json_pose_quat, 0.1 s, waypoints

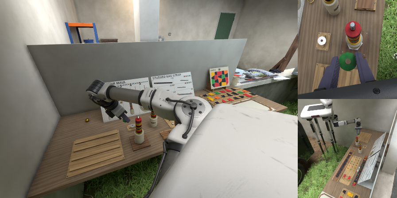R 631 -370 993, -9 -46 -88, -98 18 0, 31. Base. Head -51 30. Camera 227 -70 1393, 55 -67 -50, -77 -63 0
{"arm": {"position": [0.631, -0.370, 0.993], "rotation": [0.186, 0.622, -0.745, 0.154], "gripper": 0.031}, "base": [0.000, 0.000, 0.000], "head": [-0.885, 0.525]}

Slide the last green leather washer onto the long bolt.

{"arm": {"position": [0.603, -0.399, 1.013], "rotation": [0.184, 0.621, -0.746, 0.155], "gripper": 0.026}, "head": [-0.877, 0.526]}
